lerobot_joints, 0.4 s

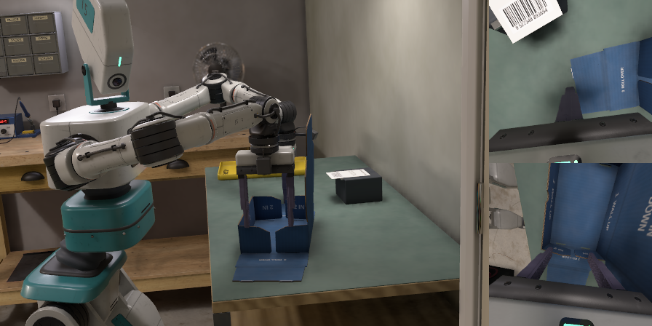R joints 107 35 -98 94 105 -92 -33, 477 -162 83, 0 0 -100, 100 0 0, 90. L joints 112 43 -117 94 105 -78 40, 495 248 13, 0 0 -100, -9 -100 0, 0. Torso joints 275. Base. Camera 625 -1552 548, -14 96 -23, 99 12 -7
{"right_j1.pos": 107.4, "right_j2.pos": 35.5, "right_j3.pos": -97.5, "right_j4.pos": 93.7, "right_j5.pos": 104.6, "right_j6.pos": -91.9, "right_j7.pos": -32.7, "right_grip.pos": 70, "left_j1.pos": 111.8, "left_j2.pos": 43.4, "left_j3.pos": -117.1, "left_j4.pos": 93.7, "left_j5.pos": 105.1, "left_j6.pos": -77.8, "left_j7.pos": 39.8, "left_grip.pos": 0, "t1.pos": 275.4, "forward.pos": 0.0, "left.pos": 0.0, "turn_left.pos": 0.0}

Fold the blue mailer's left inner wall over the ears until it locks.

{"right_j1.pos": 106.4, "right_j2.pos": 36.0, "right_j3.pos": -98.4, "right_j4.pos": 95.0, "right_j5.pos": 103.2, "right_j6.pos": -90.3, "right_j7.pos": -32.1, "right_grip.pos": 71, "left_j1.pos": 113.5, "left_j2.pos": 46.9, "left_j3.pos": -117.3, "left_j4.pos": 103.2, "left_j5.pos": 97.7, "left_j6.pos": -72.0, "left_j7.pos": 47.0, "left_grip.pos": 0, "t1.pos": 274.4, "forward.pos": -0.1, "left.pos": 0.1, "turn_left.pos": 0.0}
